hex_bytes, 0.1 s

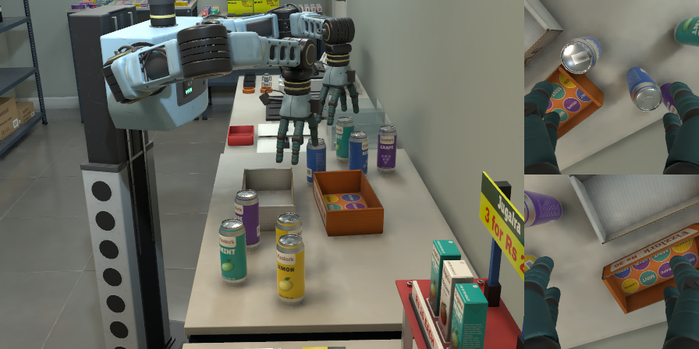R 67 499 1436, 0 100 0, 41 0 91, 112, tips 19 -66 131, 19 66 131, -19 66 131, -19 -66 131. L 188 498 1714, 0 100 0, 61 0 79, 112, tips 19 66 131, 19 -66 131, -19 -66 131, -19 66 131. Base. Camera 699, -1 36 93, 100 3 0

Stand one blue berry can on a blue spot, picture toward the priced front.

7FB7FB8008008008000008008008008008008008008008008008008007FB7F97FF8008008000008008008008008008008008008008008008007BD8A07BC
